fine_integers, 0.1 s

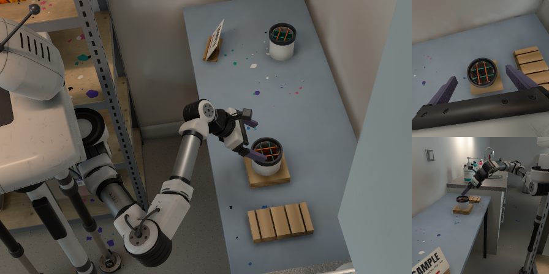R 694 -89 977, 68 -12 -72, -17 -99 0, 110. Base. Camera 335 -946 2300, 14 57 -81, 95 -32 -6
69399,-8906,97730,28449,-2421,11376,11000,0,0,0

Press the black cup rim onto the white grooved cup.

67808,-8617,100435,28453,-2424,11367,11000,22,-4,0
